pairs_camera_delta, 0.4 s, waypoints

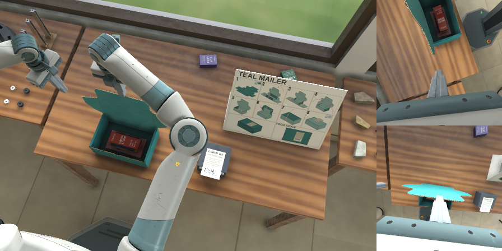R -232 -115 1168, 0 37 93, 96 25 -11, 0. L -482 -141 1283, 12 40 91, -44 84 -31, 0. Base. Camera 1368, 0 -37 -93

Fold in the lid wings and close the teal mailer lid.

R: position x=-1 y=+5 z=+10 rotation rx=+0.0 ry=-0.1 rz=+0.0 grip=+1 | L: position x=+0 y=+0 z=-1 rotation rx=+0.0 ry=-0.1 rz=+0.0 | base forward=+0 left=+0 turn_left=+0.0
